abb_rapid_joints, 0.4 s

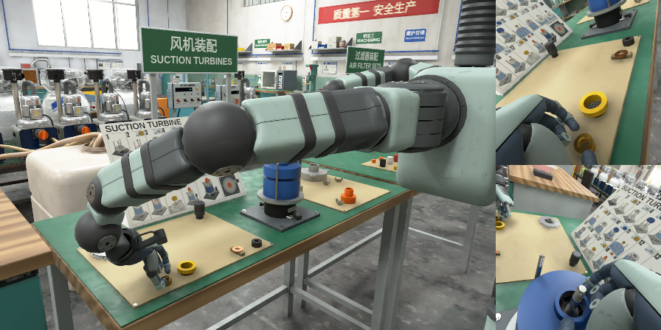R joints 105 32 68 98 29 -14 -49, 498 7 152, -31 33 -89, 73 68 0, 20, tips 13 16 91, 14 61 92, 5 38 53, -9 36 47. L joints 90 74 58 67 40 -54 -114, 407 443 8, -27 -33 -90, -76 65 -1, 16, tips 14 -19 91, 14 -60 91, 6 -37 62, -8 -33 55. Torso joints 743. Base. Camera -164 769 416, 70 -67 -26, -69 -73 1
T_ROB_R: MoveAbsJ [104.9,32.0,67.9,97.7,28.7,-14.1,-48.9], vmax, fine, tool0;
T_ROB_R: g_MoveTo 20.1;
T_ROB_R: Set_thumb [13.4,16.4,90.8];
T_ROB_R: Set_index [13.8,60.7,91.5];
T_ROB_R: Set_middle [5.4,37.6,53.0];
T_ROB_R: Set_ring [-9.1,36.1,46.6];
T_ROB_L: MoveAbsJ [89.5,74.0,57.7,66.7,39.8,-53.6,-114.5], vmax, fine, tool0;
T_ROB_L: g_MoveTo 16.5;
T_ROB_L: Set_thumb [13.8,-19.1,90.7];
T_ROB_L: Set_index [14.3,-59.5,91.4];
T_ROB_L: Set_middle [5.5,-36.9,62.1];
T_ROB_L: Set_ring [-8.2,-33.4,55.0];
Set_torso [742.9];
Set_base [0.0,0.0,0.0];

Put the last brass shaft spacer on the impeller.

T_ROB_R: MoveAbsJ [103.9,31.9,67.3,97.6,27.9,-13.4,-49.4], vmax, fine, tool0;
T_ROB_R: g_MoveTo 5.0;
T_ROB_R: Set_thumb [14.2,28.1,87.1];
T_ROB_R: Set_index [15.9,47.9,86.7];
T_ROB_R: Set_middle [5.4,37.7,52.9];
T_ROB_R: Set_ring [-9.1,36.1,46.5];
T_ROB_L: MoveAbsJ [87.5,73.4,57.9,65.9,37.5,-53.8,-113.8], vmax, fine, tool0;
T_ROB_L: g_MoveTo 16.3;
T_ROB_L: Set_thumb [13.4,-18.9,90.9];
T_ROB_L: Set_index [14.3,-59.6,91.3];
T_ROB_L: Set_middle [5.5,-36.5,61.5];
T_ROB_L: Set_ring [-8.2,-34.2,54.5];
Set_base [0.0,-0.1,0.0];
